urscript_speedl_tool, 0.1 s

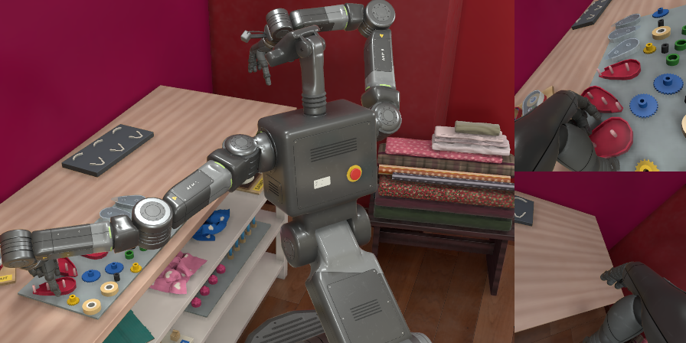R -4 842 2029, 0 100 0, -44 0 90, 96, tips 15 -12 123, 21 106 124, 4 106 125, -13 107 122, -28 104 102. L -514 1089 1323, 20 98 6, 26 0 -97, 42, tips 15 -8 125, 15 -85 126, 6 -44 75, -10 -40 66, -21 -39 60. Base. Camera 1941, -1 51 86, 100 1 0

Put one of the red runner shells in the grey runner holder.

speedl(in_tool([0.000, 0.000, 0.000, 0.00, 0.00, 0.00]), a=5) # right
rq_move(0) # right
set_thumb([0.000, 0.000, 0.000]) # right
set_index([0.000, 0.000, 0.000]) # right
set_middle([0.000, 0.000, 0.000]) # right
set_ring([0.000, 0.000, 0.000]) # right
set_little([0.000, 0.000, 0.000]) # right
speedl(in_tool([-0.006, -0.004, 0.016, 0.00, 0.00, 0.00]), a=5) # left
rq_move(144) # left
set_thumb([0.000, 0.000, 0.000]) # left
set_index([0.000, 0.000, 0.000]) # left
set_middle([0.000, 0.000, 0.000]) # left
set_ring([0.000, 0.000, 0.000]) # left
set_little([0.000, 0.000, 0.000]) # left
set_base([0.000, 0.000, 0.00])
